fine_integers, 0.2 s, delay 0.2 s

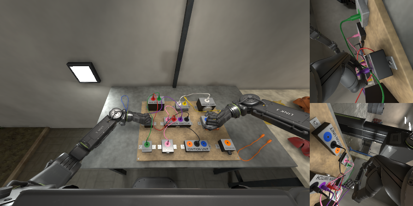R 398 -244 167, 38 78 -50, -90 44 0, 31, tips 13 9 91, 13 69 92, 5 36 62, -8 34 55, -18 33 50. L 482 32 63, 62 -66 -43, 68 72 -12, 1, tips 15 -29 90, 16 -47 91, 6 -38 53, -9 -36 47, -18 -35 42. Base. Head 0 50. Camera 130 -1 621, 64 0 -77, 0 -100 0
39822,-24422,16724,-11479,18414,6638,3103,1298,929,9083,1264,6949,9176,516,3636,6204,-840,3398,5523,-1831,3257,4966,48190,3222,6334,6862,19464,-5950,111,1474,-2896,8979,1584,-4736,9109,558,-3797,5261,-868,-3587,4692,-1833,-3479,4250,0,0,0,10,8734

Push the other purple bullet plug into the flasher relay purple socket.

39814,-24420,16727,-11480,18413,6638,3094,1290,920,9063,1292,7026,9099,516,3713,6184,-841,3402,5539,-1781,3321,4896,47992,3423,5493,6862,19470,-5954,0,1651,-4343,8128,1858,-3258,8107,558,-3799,5253,-899,-3527,4668,-1798,-3480,4241,-2,-5,-3,-15,8737
